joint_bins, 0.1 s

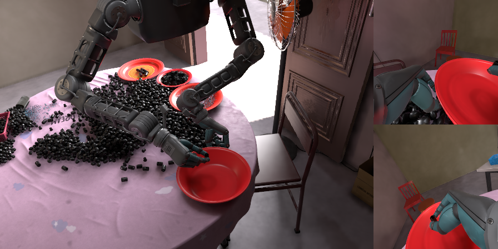R joints 0 47 -19 108 50 -24 63, 550 -218 113, 28 80 -53, 94 -34 0, 3, tips 15 35 124, 16 60 125, 7 45 65, -10 42 58. L joints 44 -3 -88 78 -2 -96 146, 487 -123 22, 42 -30 -86, -58 -81 0, 11, tips 15 -28 124, 15 -65 125, 6 -43 74, -10 -40 66. Torso joints 331. Base. Camera 1154 -585 807, -70 36 -62, 52 85 -9

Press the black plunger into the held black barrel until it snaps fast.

128 128 128 128 128 128 128 0 128 128 128 128 128 128 128 128 128 128 128 128 128 127 128 127 128 129 128 32 128 128 128 128 128 128 128 128 128 128 128 128 128 128 128 128
